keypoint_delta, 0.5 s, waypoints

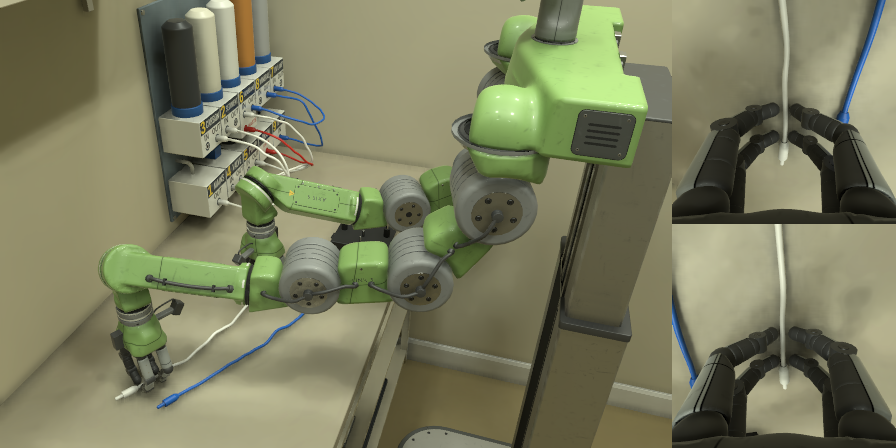R -152 857 1086, -1 100 0, -87 -1 49, 10, tips 18 -13 146, 18 13 146, -18 13 146, -18 -14 146. L -340 857 815, 0 100 0, 70 0 -71, 11, tips 18 13 146, 18 -13 146, -18 -13 146, -18 13 146. Base. Camera 1691, 0 54 84, 100 -1 0

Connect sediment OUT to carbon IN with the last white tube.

R500503500493500504510501495t500507500i500493500m500492500r500507500 L500503500494501508509501493t500491501i500509501m500509501r500492501 B500500500
